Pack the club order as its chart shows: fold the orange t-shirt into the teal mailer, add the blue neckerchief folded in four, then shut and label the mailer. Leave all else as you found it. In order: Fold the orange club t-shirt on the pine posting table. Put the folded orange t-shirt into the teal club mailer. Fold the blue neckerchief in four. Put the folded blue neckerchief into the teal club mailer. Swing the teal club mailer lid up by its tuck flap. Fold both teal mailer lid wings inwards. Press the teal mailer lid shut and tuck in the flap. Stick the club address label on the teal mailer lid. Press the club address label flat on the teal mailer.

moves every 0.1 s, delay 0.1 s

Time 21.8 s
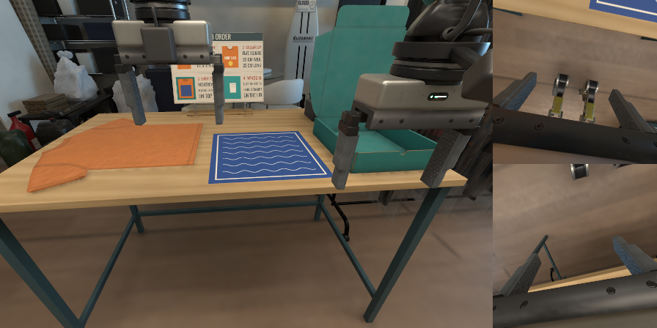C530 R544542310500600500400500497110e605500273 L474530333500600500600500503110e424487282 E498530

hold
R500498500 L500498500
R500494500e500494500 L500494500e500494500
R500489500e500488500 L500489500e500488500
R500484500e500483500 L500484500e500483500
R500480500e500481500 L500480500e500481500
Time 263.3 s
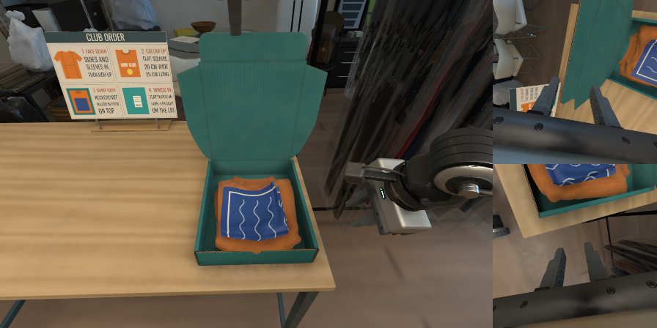C542 R552593316485593534498465594029e623540261 L494520370499582558501558418046e439490294 E500542

L500513510
L500513510
L500513510
L499513510
L500513510
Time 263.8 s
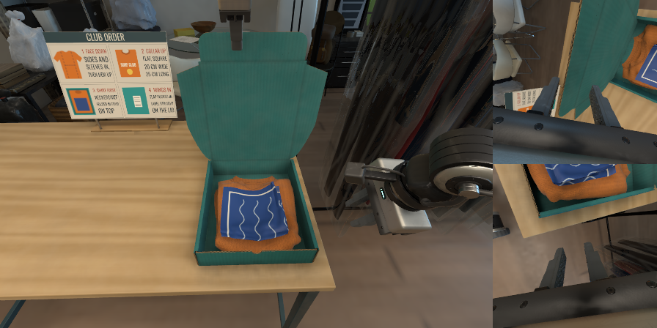C542 R552593316485593534498465594029e623540261 L494527375499582557501557418046e441495297 E500542

L500513510
L500512509500500500491
L500508504
L500504499500500500483
L499501496
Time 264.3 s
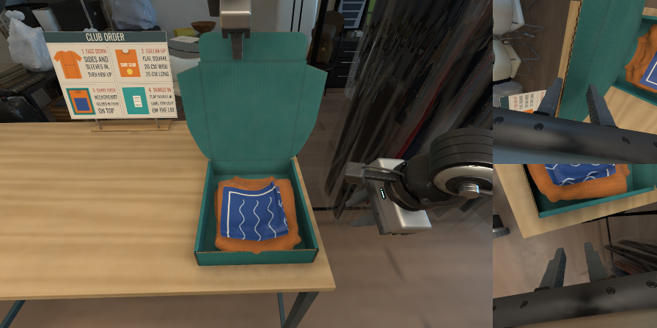C542 R552593315485593534498465594029e623540261 L494533379499582558501558418029e442499299 E500542

L500502496500500500492
L500502497
L500503496500500500490
L500504496
L500505498500500500493e499497498
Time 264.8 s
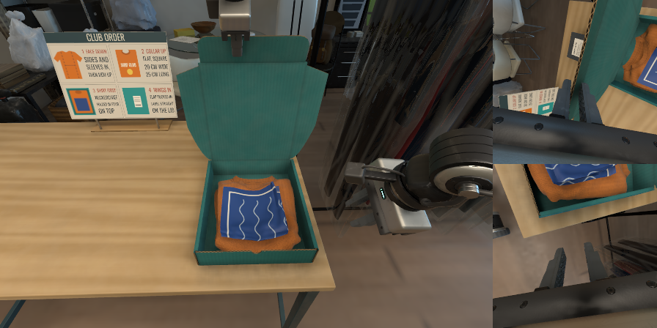C542 R552593316485593534498465594029e623540261 L494533377499582558502558418014e440498299 E500542

L500506498
L500504498
L500504498505500500503
L500505499510500501500
L500506499511500501500
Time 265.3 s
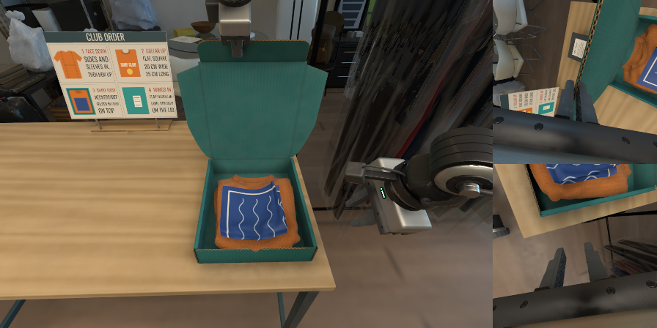C542 R552593316485593534498465594029e623540261 L494534375499579562502562421007e438496298 E500542

L500506499511500500500
L500507500511500500500
L500507500511500500500
L500507499511500500500
L500506499511500500497
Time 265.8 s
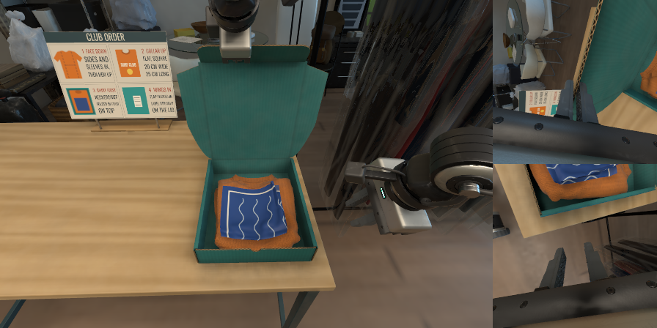C542 R552592316485593534498465594029e623540261 L494535374499565576501576435007e433494296 E500542

L500506500511500501500
L500506501511500501500e501498499
L500502500511500500505
L501502500507500500500
hold
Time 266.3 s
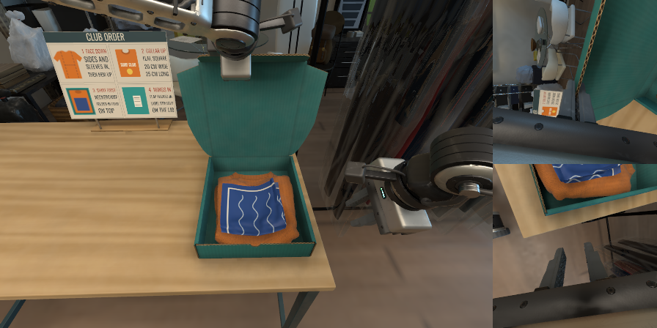C542 R552593316485593534498465594029e623540261 L494537374499548588501588452002e432493295 E500542

L500502500
hold
hold
L500500500
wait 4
R496502501498493500500
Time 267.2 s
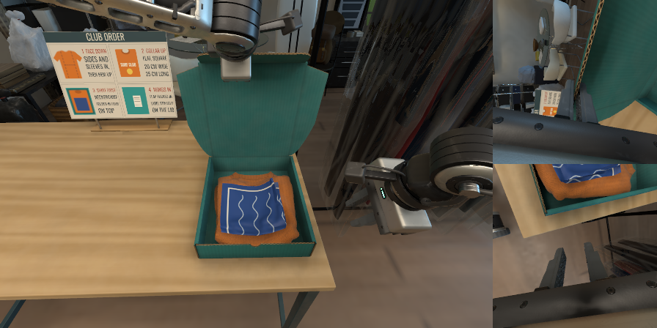C542 R552593316485593534498465594029e623540261 L494537373499546589501589454006e432493295 E500542

R493504501495485500500
R492505502494482500500
R492505502494483500500
R492505501494483500500
R492505501494483500500
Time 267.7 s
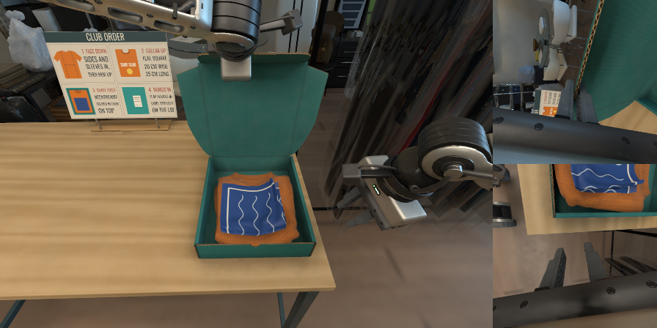C542 R549595316478595522475473593029e621541265 L494537373498547588501588453006e432493295 E500542

R492505501494483500500
R493504501494483500500
R493504501495482500500
R493505501495482500500
R493505500494483499500
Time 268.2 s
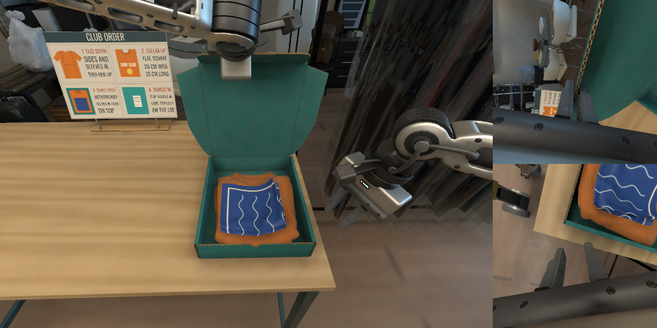C542 R544597317474597503445483582029e617543272 L494537373498547588501588453006e432493295 E500542

R493505501494483499500
R494504501494483500500
R494504501494483500500
R494505501495483500500
R494505501495483500500e485500516
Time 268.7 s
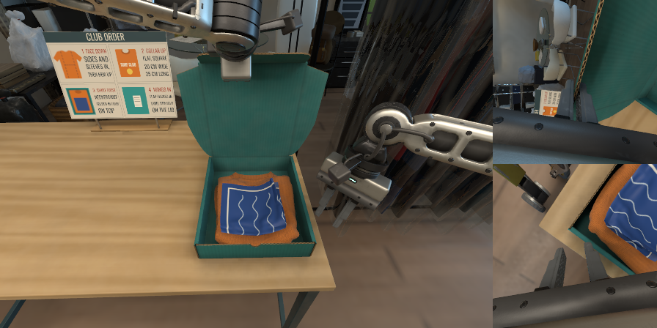C542 R541600317477596483421492561029e610545281 L494537373498547588501588453006e432493295 E500542

R494504501494483500500
R494503502494483500497
R494504502494483499500
R495504502495483499500
R495504502495483500500
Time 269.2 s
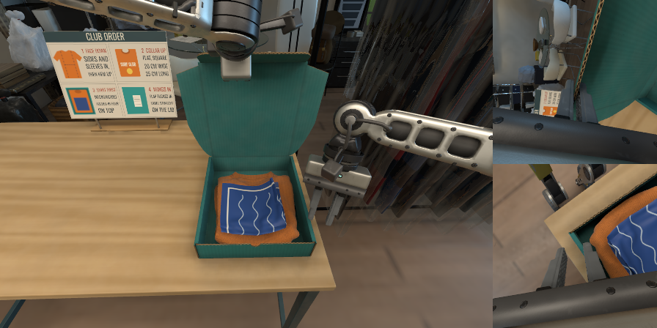C542 R538602318486593467406497533026e601546290 L494537373498547588501588453006e432493295 E500542

R495504502494483500500
R495504502494483500500
R496505502495484500500
R497507503497490500500
R499509504
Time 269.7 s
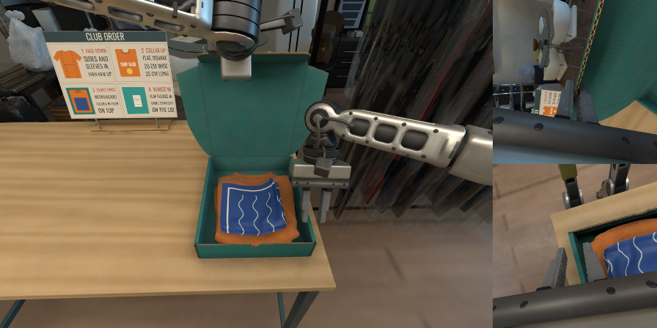C542 R535604319499589454400499501026e590547297 L494537373498547588501588453006e432493295 E500542

R500511505
R500511506
R500510506
R500510505
R500511505
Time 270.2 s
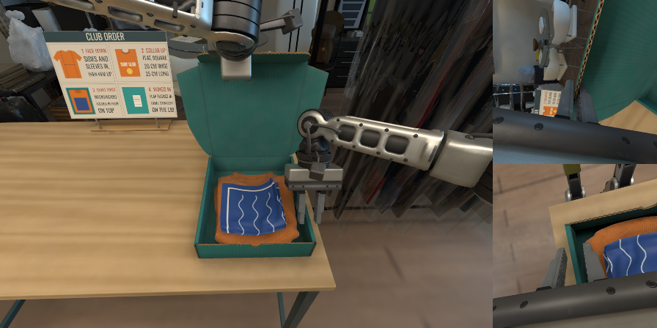C542 R535609321500588453400499498026e586550298 L494537373498547588501588453006e432493295 E500542

R500511506
R500510506
R499509505
R499506502
hold
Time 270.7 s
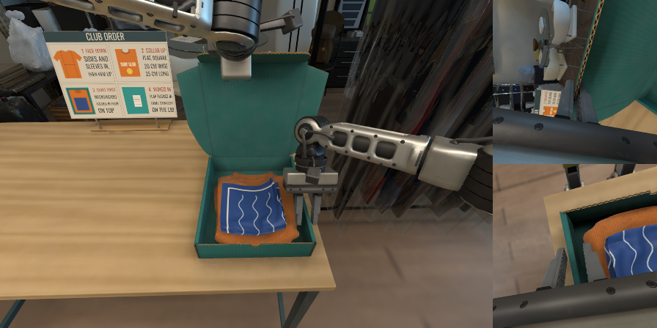C542 R534615325500588453400499498026e583552299 L494537373498547588501588453006e432493295 E500542

hold
hold
R503500501500500499497
R505500501
R504500501500500500497
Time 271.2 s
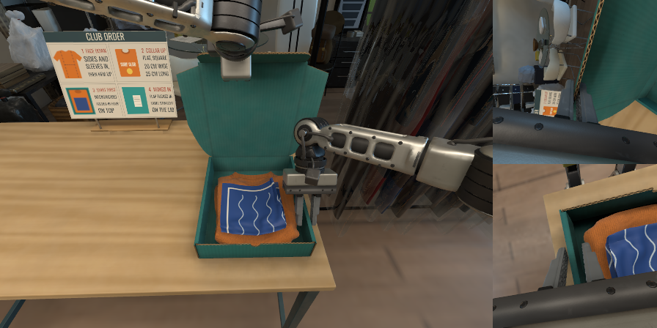C542 R535616325501589453400500498023e583552299 L494537373498547588501588453006e432493295 E500542

hold
R500500500500500500497
hold
R500500500500500500497
hold
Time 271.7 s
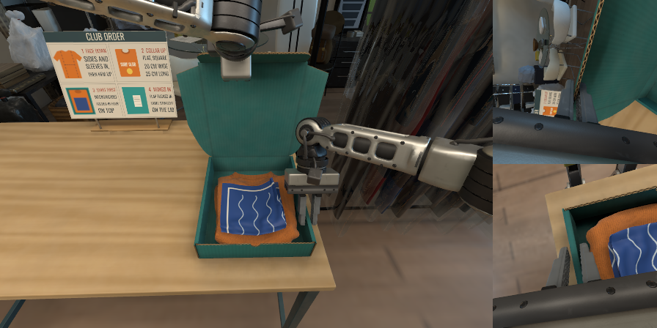C542 R536615325501589454400500498017e584552299 L494537373498547588501588453006e432493295 E500542

hold
R500500500500500500497
hold
R500500500500500500497
hold
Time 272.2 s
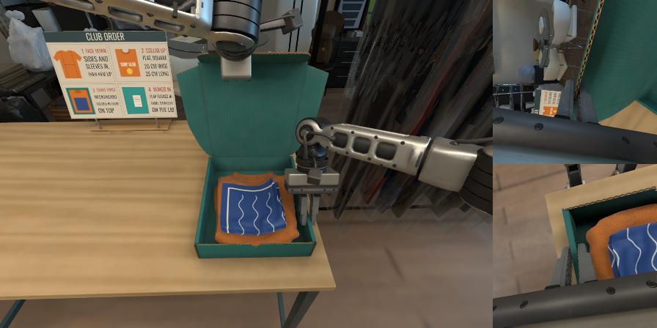C542 R536615325501589454400500498011e584552299 L494537373498547588501588453006e432493295 E500542

hold
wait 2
R500500500500500500496
R500500500500500500508
hold
hold
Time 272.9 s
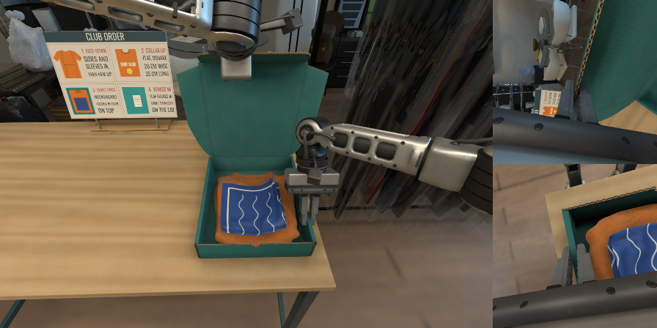C542 R536615325501589454400500498009e584552299 L494537373498547588501588453006e432493295 E500542

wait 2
R500500496
R500500493
R501500491
R501500491
R501501491 L499501501
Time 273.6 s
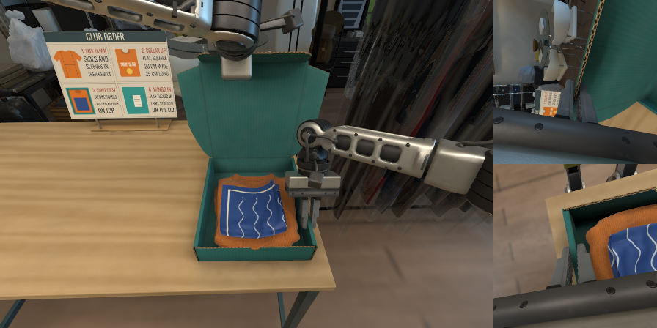C542 R536615322500589454400499498009e586552298 L495537373499546589501589454006e432493295 E500542

R501501491
hold
hold
hold
L499503500507499500500
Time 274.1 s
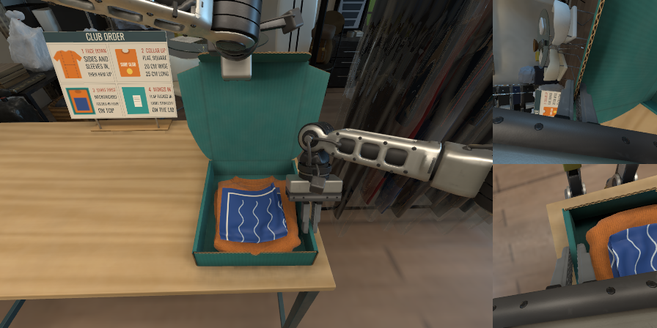C542 R536615320500589454400499499009e588553297 L495536373499546589501589454006e432493295 E500542

L498505500513499500500
L499506499514500501500
L499506499514500501500
L499506499513500500500
R501500499 L499506500512500500500
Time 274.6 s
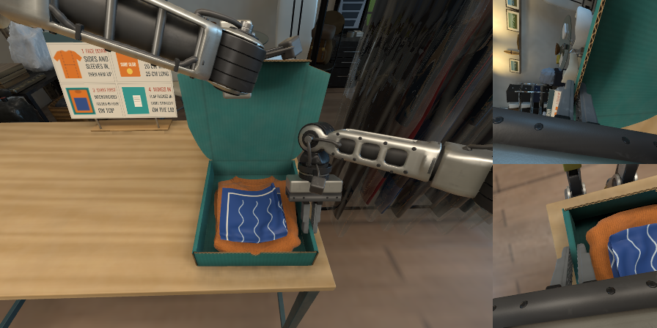C542 R536615320500589454400499499009e588553297 L495538373498525597500597475006e433495297 E500542

L500506500512500500500e508506505
L500505500512500500500
L500505500511500500500
L500506500511500500500
L500505500511500501500
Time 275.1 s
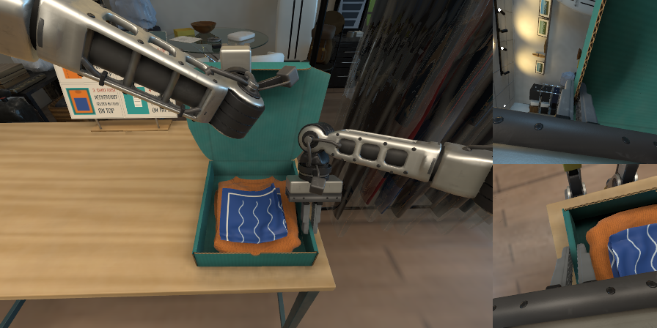C542 R536616319500589454400499498009e588553297 L494540372498503600500600497005e437499299 E500542

L500505500511500501500e505516508
L500505501512500500500e501523510
L500505501512500500500e499526510
L500505501511500500500e499525508
L500506501511500500500e499525507
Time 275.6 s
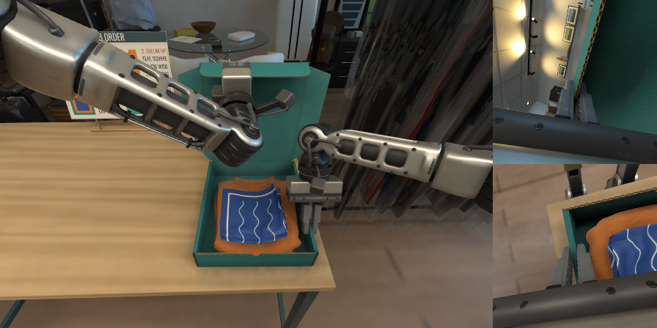C542 R536616319500589454400499498009e588553297 L495541372498481598500598519006e438509304 E500542

L500506501511500501500e500527507
L500506501510500501500e499526506
L500506501510500500500e500526505
L500507501510500500500e501527504
L500507501510500501500e502526503
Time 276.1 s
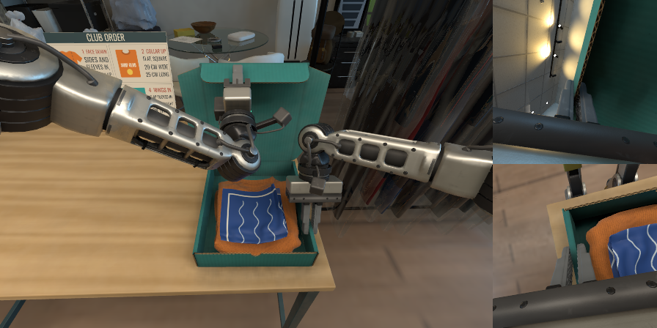C542 R536616319500589454400499498009e588553297 L495542373498460592500592540006e438522307 E500542

L500507501510500501500e502525502
L500508502510500500500e501525501
Re500501500 L500508502510500500500e502526500
L500508502510500501500e501525499
L500508501510500501500e502524498
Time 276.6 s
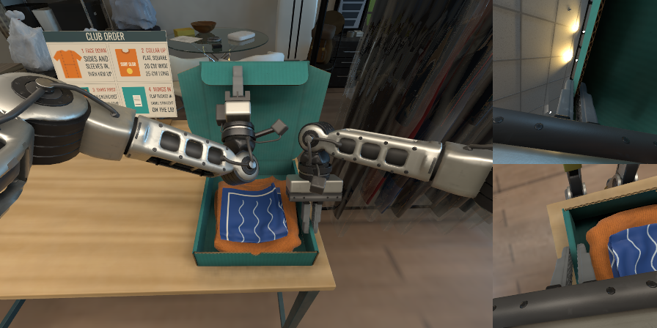C542 R536615319500589454400499498009e588553297 L495543374498441580499580559006e439535308 E500542

L500508502510500500500e506525498
L500506502510500500500e506523497
L500505502510500501500e507522497
L500504502510500501500e508520496
L501504501506500501500e505514497
